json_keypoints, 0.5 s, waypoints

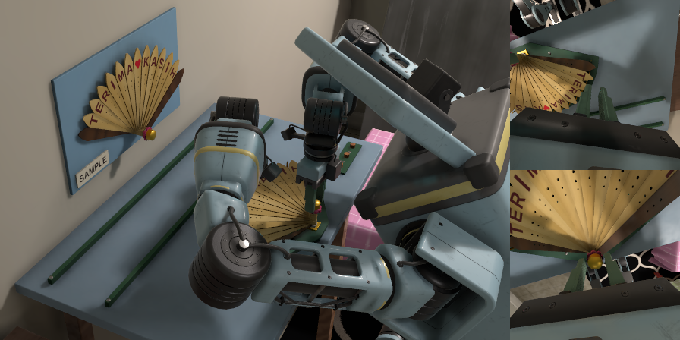R 360 -2 880, 0 0 -100, -9 -100 0, 34. L 460 178 944, 0 -1 -100, 50 87 -1, 14. Base. Camera 45 1042 1700, 33 -75 -57, -91 -42 3
{"right": {"points": [359.9, -1.5, 999.9, 362.9, 25.2, 879.9, 357.8, -28.6, 880.0]}, "left": {"points": [459.8, 179.2, 1064.3, 468.4, 193.1, 944.1, 451.1, 163.2, 944.4]}, "base": [0.0, 0.0, 0.000]}

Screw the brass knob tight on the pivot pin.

{"right": {"points": [359.5, -1.9, 999.8, 337.2, 12.3, 879.7, 383.3, -16.0, 879.9]}, "left": {"points": [459.8, 179.1, 1064.3, 468.3, 193.0, 944.2, 451.0, 163.2, 944.4]}, "base": [-0.4, -0.8, 0.000]}
